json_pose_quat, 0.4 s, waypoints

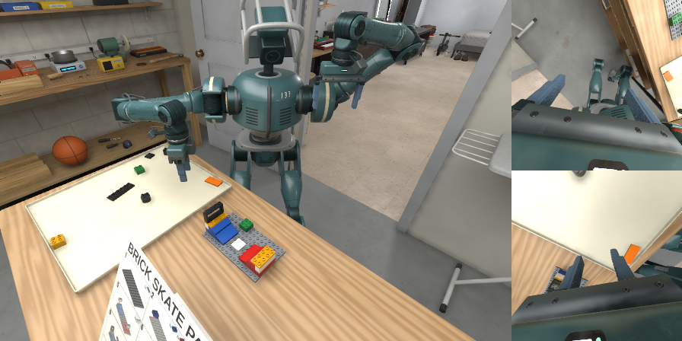R 375 -283 123, 1 0 -100, -100 -2 -1, 50. L 296 192 321, 0 0 -100, 0 -100 0, 110. Base. Camera 1036 -51 626, -80 0 -60, 0 100 0
{"right": {"position": [0.375, -0.283, 0.123], "rotation": [0.003, -0.714, 0.700, -0.002], "gripper": 0.050}, "left": {"position": [0.296, 0.192, 0.321], "rotation": [0.000, 1.000, 0.000, -0.001], "gripper": 0.110}, "base": [0.000, 0.000, 0.000]}

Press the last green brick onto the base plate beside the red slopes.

{"right": {"position": [0.290, -0.409, 0.105], "rotation": [-0.004, -0.540, 0.842, 0.001]}, "left": {"rotation": [0.000, 1.000, 0.000, 0.000]}}
